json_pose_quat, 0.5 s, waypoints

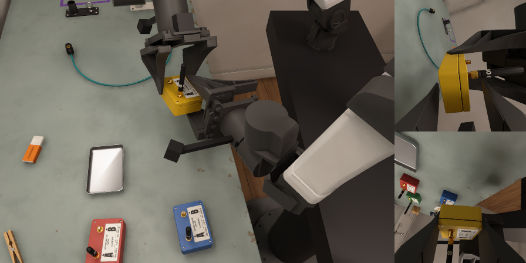R 413 -97 127, -15 70 -70, -89 -40 -21, 54. L 384 -73 132, 42 -90 -12, -14 -20 97, 63. Camera 381 296 559, -2 -56 -83, -100 2 1
{"right": {"position": [0.413, -0.097, 0.127], "rotation": [0.284, -0.795, 0.469, 0.260], "gripper": 0.054}, "left": {"position": [0.384, -0.073, 0.132], "rotation": [0.627, 0.745, 0.086, 0.212], "gripper": 0.063}}

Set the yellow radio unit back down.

{"right": {"rotation": [0.280, -0.796, 0.468, 0.263], "gripper": 0.044}, "left": {"position": [0.371, -0.052, 0.122], "rotation": [0.624, 0.749, 0.085, 0.206]}}
